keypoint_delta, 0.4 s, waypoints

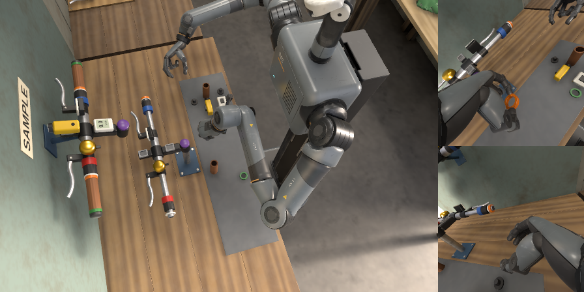R -142 1219 896, 26 57 -78, -96 14 -23, 44, tips 17 16 124, 26 76 124, 6 77 125, -13 40 66. L 20 1178 586, 32 94 12, 95 -31 -7, 16, tips 17 -24 107, 26 -68 109, 6 -45 64, -13 -42 57. Base. Camera 2210, 3 91 41, 100 -3 0

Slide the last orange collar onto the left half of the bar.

R587487474484563560496549548t500501500i500501500m500501500r500500501 L485461368490475585521470576t500497499i500506498m500500500r500501500 B500500500
